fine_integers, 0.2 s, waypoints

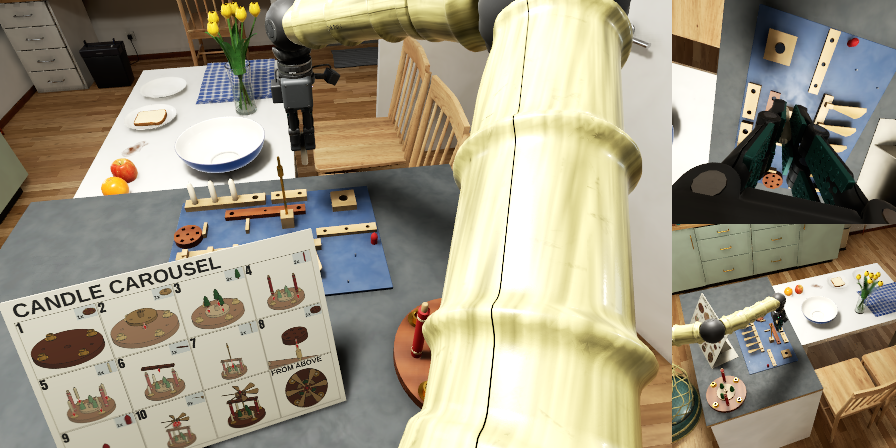R 928 -186 222, 0 0 -100, -100 -1 0, 8. Base. Camera 158 -214 698, 73 -3 -69, -8 -100 -4
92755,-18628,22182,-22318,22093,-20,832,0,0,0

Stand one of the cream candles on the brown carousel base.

89905,-22964,23339,-22292,22221,66,700,-4,2,-2
